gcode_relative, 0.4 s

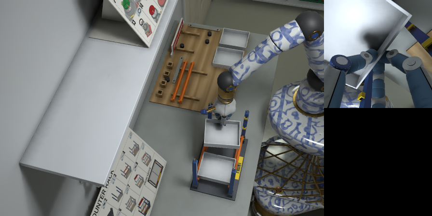R 400 205 230, 1 5 -100, 18 -98 -5, 0, tips 0 -8 146, 5 5 146, -6 5 146. Base. Camera 287 1074 1684, 21 -50 -84, -96 -28 -8

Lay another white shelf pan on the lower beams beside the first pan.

G91 G1 X-8.7 Y-10.5 Z-65.8 A0.1 B0.7 C-8.2 S21.3
